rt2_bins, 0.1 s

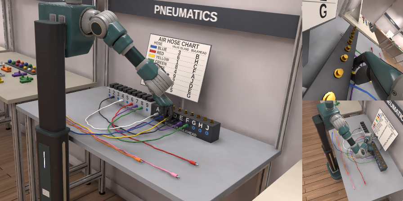R 365 -344 51, -1 -9 -100, -30 -95 9, 8, tips 13 34 124, 23 56 125, 6 58 124, -10 43 56, -22 42 51. Base. Camera -1106 -1119 714, 81 48 -32, 53 -85 6

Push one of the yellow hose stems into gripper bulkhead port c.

0 128 128 128 128 127 127 255 128 128 128 128 128 128 128 128 128 128 128 128 128 128 128 128 128 128
